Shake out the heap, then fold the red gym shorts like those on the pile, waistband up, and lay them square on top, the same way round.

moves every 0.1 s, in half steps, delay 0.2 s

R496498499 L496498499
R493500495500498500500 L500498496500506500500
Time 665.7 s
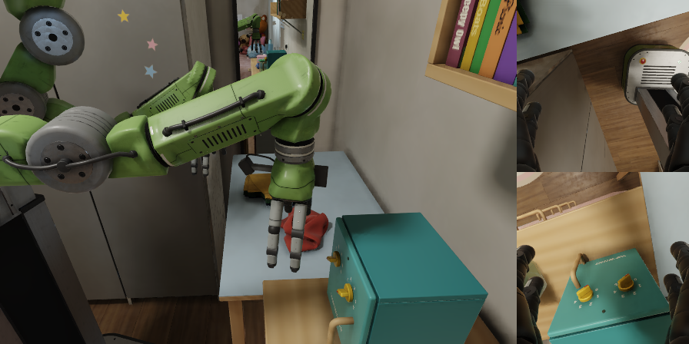C529 R513588355500600500527500596126t518426647i518574647m482574647r482426647e438541345 L460606465500600500474500404126t518574647i518426647m482426647r482574647e396571433

R486502492500496500500 L502500490500516500500
R478504489500494500500 L503500486500524500500
R476506489500494500500 L504500484500526500500
R475506486500492500500 L504500484501526498500
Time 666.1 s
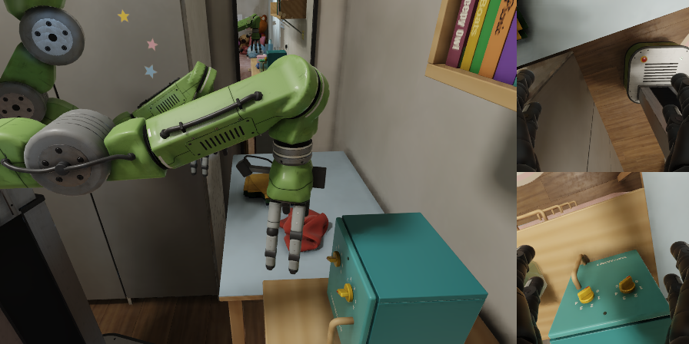C529 R511589355500600500524500597126t518426647i518574647m482574647r482426647e436543344 L461606463500600500464500407126t518574647i518426647m482426647r482574647e396570433

R475506486500492500500 L504502484501528498500
R475506486500492500500 L505502482500528500500
R475508486500492500500 L505502482500530500500
R475508486500492500500 L505500482500530500500
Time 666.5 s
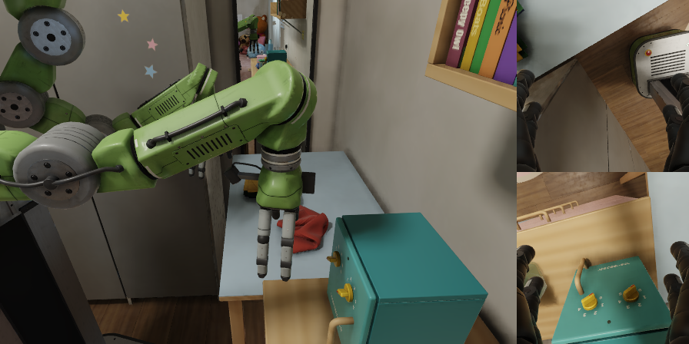C529 R507590352500600500519500598126t518426647i518574647m482574647r482426647e432547343 L462607460500600500447500415126t518574647i518426647m482426647r482574647e396570432

R475508486500492500500 L505500482500530500500
R473508485499492502500 L507500483500532500500
R473508485499492502500 L505502481500532500500
R472508485500492500500 L505502481500534500500
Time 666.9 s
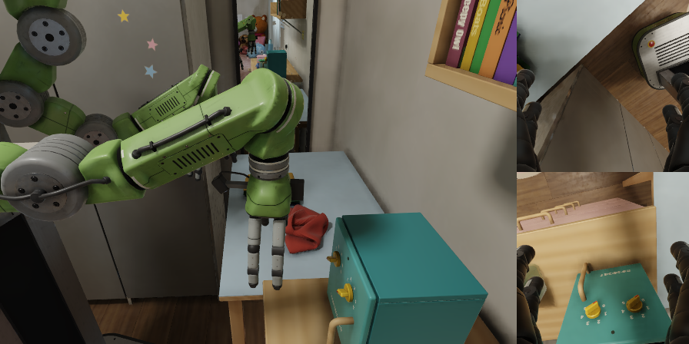C529 R502592349500600500513500599126t518426647i518574647m482574647r482426647e428550341 L464607457500600500430500429126t518574647i518426647m482426647r482574647e396570432

R472508485500490500500 L505502481500534500500
R472508485500490500500 L505502482499536497500
R472508485499490502500 L505500481499536497500
R470510484499492502500 L505502481500536500500
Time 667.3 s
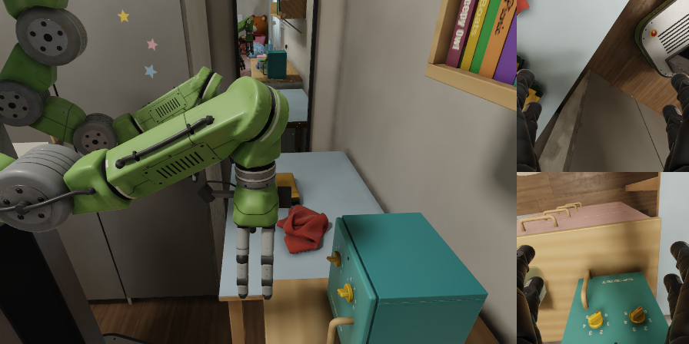C529 R497594347501600500506500600126t518426647i518574647m482574647r482426647e423553340 L466608453500600500414500448126t518574647i518426647m482426647r482574647e396570432

R470510482500490500500 L504502480500536500500
R470510482502490501500 L504502480500536500500
R470508484502490501500 L503500480500538500500
R470508484500490500500 L504502480500538500500
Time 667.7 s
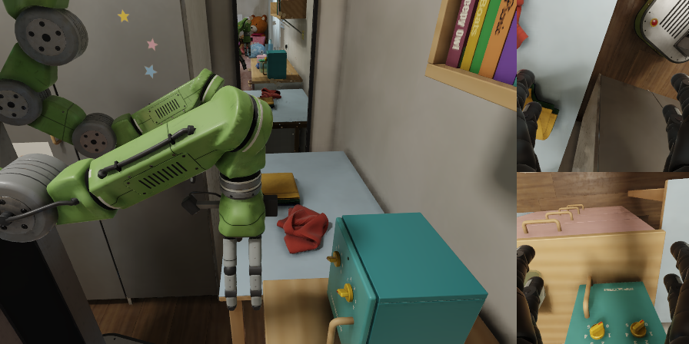C529 R492596343500600500499500600126t518426647i518574647m482574647r482426647e418556338 L467608450500600500404500472126t518574647i518426647m482426647r482574647e396569431

R470510484499490502500 L504502480500538500500
R470510484499490502500e472500494 L501502481500538500500e503500499
R470510484500490500500 L502502479500540500500
R468510483500490500500 L501502481499540497500
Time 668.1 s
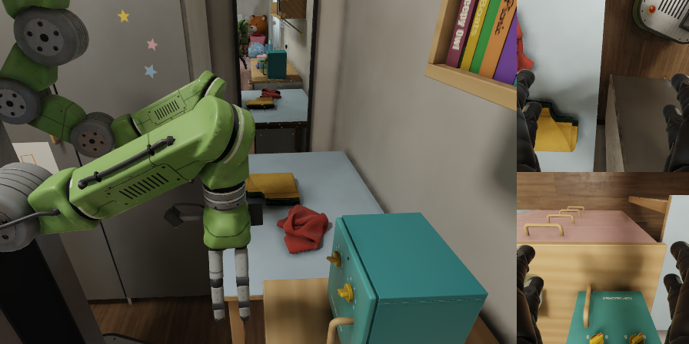C529 R486598340500600500492500600126t518426647i518574647m482574647r482426647e412558337 L468609446499600501400499499126t518574647i518426647m482426647r482574647e396569431

R468512483500490500500 L501502481499538497500
R469510481500488500500 L501502481500538500500
R470510482499488502500 L499502480500540500500
R470510484499490502500 L499502480500540500500e501506498
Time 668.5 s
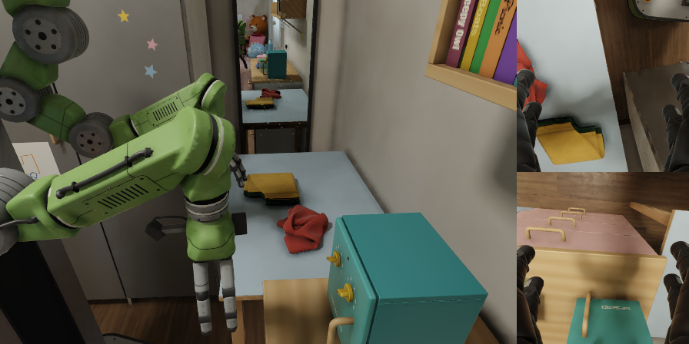C529 R479601336500600500484500599126t518426647i518574647m482574647r482426647e406560335 L469610441500600500405500530126t518574647i518426647m482426647r482574647e395569431

R470510484500490500500 L498504482500540500500e501510498
R468510483500490500500 L498502482500538500500e503508499
R470508484500490500500 L498500482500538500500
R470510484499490502500 L496502481500538500500
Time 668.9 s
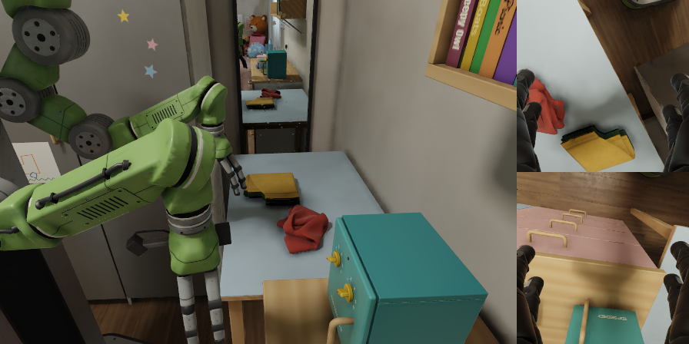C529 R474603333500600500477500597126t518426647i518574647m482574647r482426647e400562334 L469611438500600500415500553126t518574647i518426647m482426647r482574647e395570430

R470510484500490500500 L496504483500538500500
R470510484500490500500 L496502483500538500500e498504499
R470510484500490500500 L496502483500536500500e500510500
R472510485499490502500e474498496 L496502483498536499500e500514500
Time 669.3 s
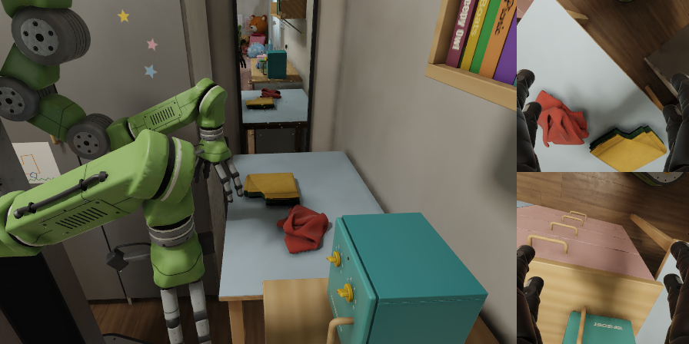C529 R468605330500600500470500595126t518426647i518574647m482574647r482426647e394564333 L469611435500600501433499574126t518574647i518426647m482426647r482574647e395570430

R471508487499490502500 L496502483498536499500e498508499
R472508485500490500500 L495502485500536500500e498504499
R472510485500492500500 L493504484500536500500e498504499
R473510485500492500500 L493502484500534500500e498504499
